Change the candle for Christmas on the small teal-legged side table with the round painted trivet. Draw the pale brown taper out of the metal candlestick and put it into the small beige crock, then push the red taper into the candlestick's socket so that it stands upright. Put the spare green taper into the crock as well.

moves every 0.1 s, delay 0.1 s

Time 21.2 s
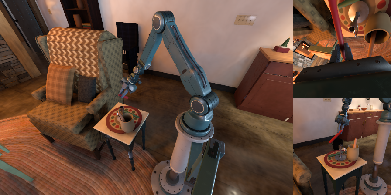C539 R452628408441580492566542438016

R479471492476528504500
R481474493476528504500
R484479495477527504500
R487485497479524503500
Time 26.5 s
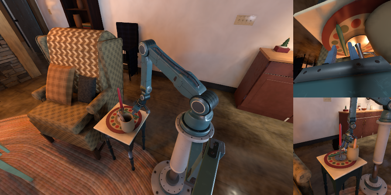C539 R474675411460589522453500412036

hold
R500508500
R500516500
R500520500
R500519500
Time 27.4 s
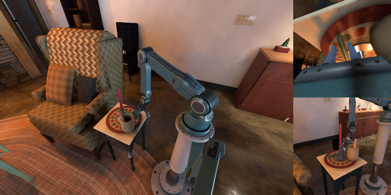C539 R474685411460589521453500412036

hold
R500500500500500500465
hold
hold
hold
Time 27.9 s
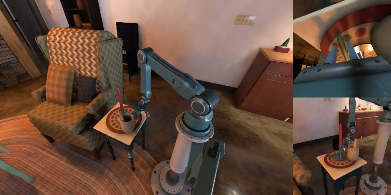C539 R474685411460589521453500412021

hold
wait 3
R503491502501499499500
R507481505502496499500
R516467510504491497500
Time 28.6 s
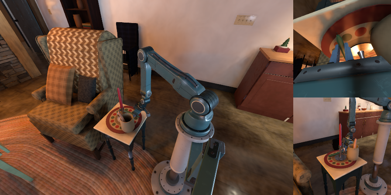C539 R475683412461589522454501411016

R524458514506486495500
R530454515509481494500
R533454512510477494500
R531457508511473495500
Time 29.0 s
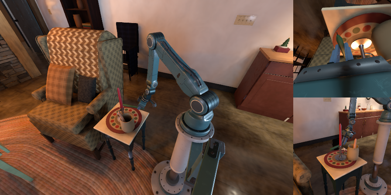C539 R485665417462590522476513404016

R528460505511470495500
R524463501513467496500
R518465498514465497500
R512469495515464499500
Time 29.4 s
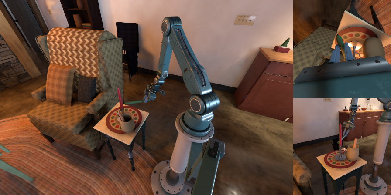C539 R497649419458589520520530407016

R506472493515464500500
R500475492516464501500
R496477491517464502500
R492478490518464503500
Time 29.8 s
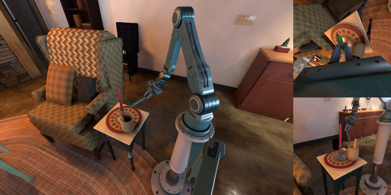C539 R499637416449585515562548438016

R488480490519464504500
R485481489519465505500
R484483488520466506500
R482483486521466507500
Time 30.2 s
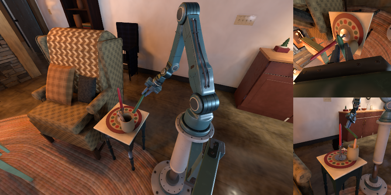C539 R493629411438578509577562490016

R481484485522466508500
R479484484522467509500
R479485484522468510500
R479486483523469511500
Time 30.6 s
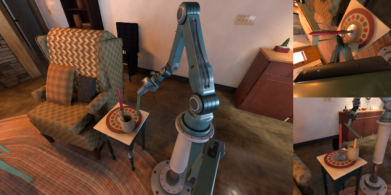C539 R485622405427569500561565545016

R479487481524470511500
R480487479524471512500
R480487478524471513500
R481488477524473513500
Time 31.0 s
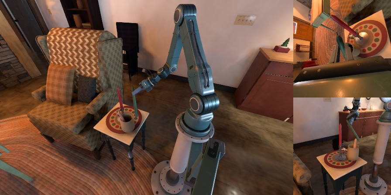C539 R476616397420558488522548585016

R482489476525474514500
R484492475524476514500
R486495476521478513500
R491499482516484510500
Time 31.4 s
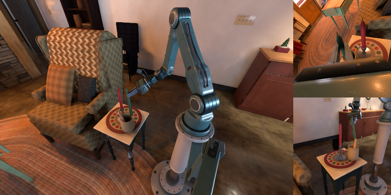C539 R469612386416548476482516597016

R495502489510490507500
R498502495
R499501498501498501500
hold
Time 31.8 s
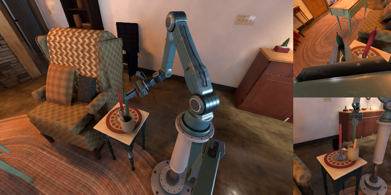C539 R467612382415544471469502595016

hold
R500508501
R499517502499500499500
R497527504497500497500
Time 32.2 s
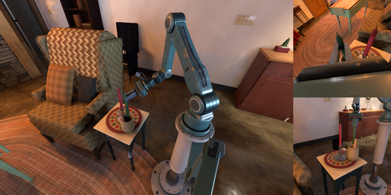C539 R467615382415544471468502595016

R494533507496500494500
R493537509494500492500
R492536509493500491500
R492536509493500492500
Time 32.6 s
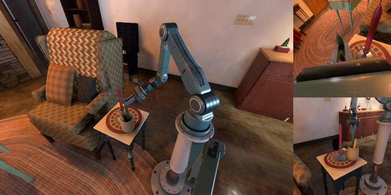C539 R464629385419549467469512594016

R493535509494501493500
R496532506495501494500
R497527504497500496500
R499520502
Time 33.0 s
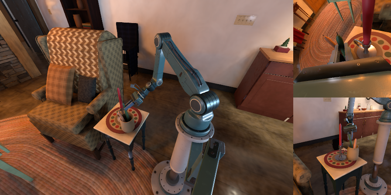C539 R462643388424554463471523593016

R500512501499500499500
R501505500
hold
hold
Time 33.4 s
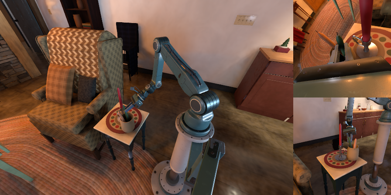C539 R462647389425554462471524593016

hold
R500500500500500500517
hold
hold
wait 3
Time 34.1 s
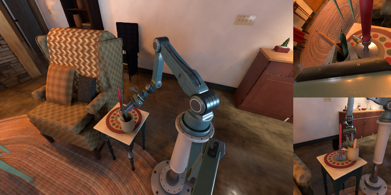C539 R462647389425554462471524593033

hold
hold
hold
hold
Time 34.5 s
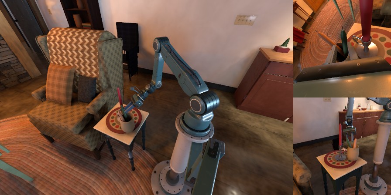C539 R462647389425554462471524593033

R504496503
R510491506
R516482509
R521475510
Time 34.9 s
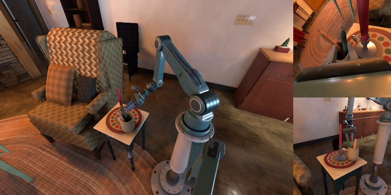C539 R464645390425554462471524593033

R522468511
R522465511
R520466510
R517470509
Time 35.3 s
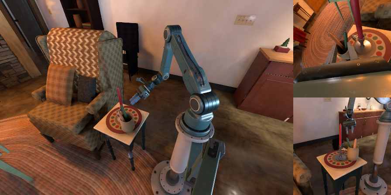C539 R474631395425554462471524593033

R512478506
R508486504
R504493502
hold
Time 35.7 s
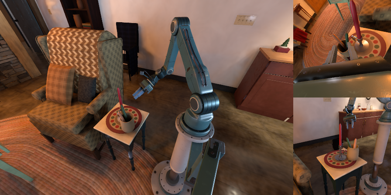C539 R478623397425554462471524593033

hold
R500500500
hold
hold
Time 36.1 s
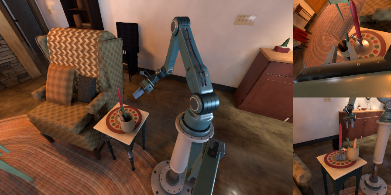C539 R479623397425554462471524593033

hold
hold
hold
hold
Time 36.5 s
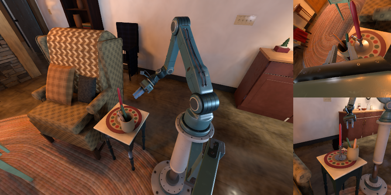C539 R479623397425554462471524593033

done
